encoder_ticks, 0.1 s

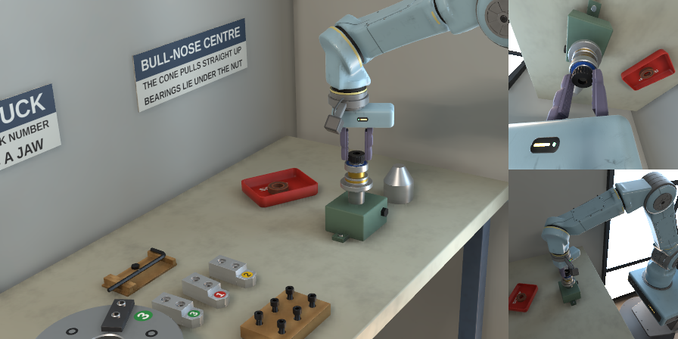R joints -16 26 -25 91 -10 77 28, 573 -15 147, 0 0 -100, 88 47 0, 28. Torso joints 424. Camera -92 1119 680, 56 -73 -39, -80 -59 -5
1871,2349,1766,3087,1940,2919,2370,28,424

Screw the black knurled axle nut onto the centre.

1825,2365,1684,3085,1980,2929,2647,0,424
